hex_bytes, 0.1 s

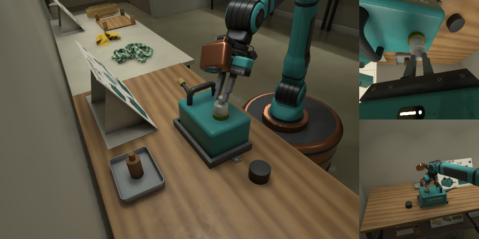R 88 392 594, -31 88 -36, 77 0 -64, 17. Camera 583, -5 62 79, 100 9 0

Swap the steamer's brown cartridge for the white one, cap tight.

82F80085B800800800FFF
